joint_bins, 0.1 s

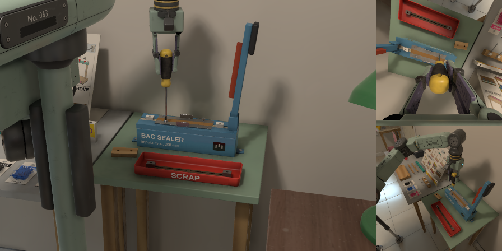R joints -42 107 74 92 72 104 100, 730 -61 244, 1 0 -100, -42 91 -1, 30. Torso joints 612. Base. Camera -449 -498 642, 87 27 -41, 31 -95 3

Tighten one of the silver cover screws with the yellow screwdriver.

126 133 132 129 124 124 164 2 128 128 128 128
